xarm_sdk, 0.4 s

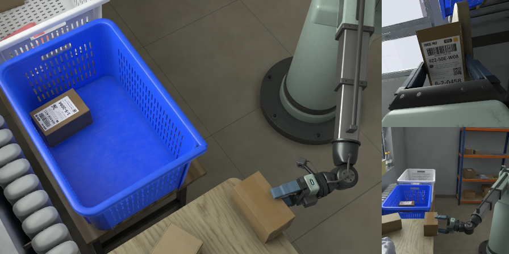R 195 880 793, 86 51 0, 0 0 -100, 94. Camera 352 1481 2202, 7 -48 -87, -98 -19 3
arm.set_servo_cartesian([195.0, 879.9, 793.2, -89.9, 0.0, -59.5])
arm.set_gripper_position(850)

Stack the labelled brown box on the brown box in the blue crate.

arm.set_servo_cartesian([182.5, 867.2, 793.1, -89.9, 0.0, -59.5])
